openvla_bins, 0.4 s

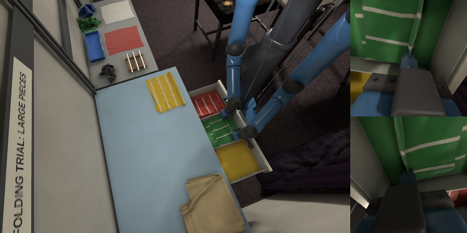R 358 13 1205, 1 42 91, -94 31 -13, 4. L 405 140 1143, -7 24 97, 94 -30 15, 3. Base. Camera 1826, -4 -41 -91

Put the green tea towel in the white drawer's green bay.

129 129 129 130 131 126 0 128 128 127 130 130 127 0 128 128 128
